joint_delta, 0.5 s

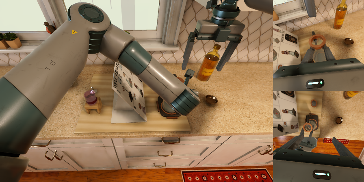R joints 106 43 -87 103 -75 101 -118, 580 -233 323, 0 0 -100, 0 -100 0, 128. L joints 103 -8 -116 111 -140 84 -57, 602 -164 176, 80 -14 -58, -17 -98 0, 41. Torso joints 815. Base. Camera 137 2 626, 69 4 -72, 6 -100 0

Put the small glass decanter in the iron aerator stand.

L484487477500459521526490 B500500500
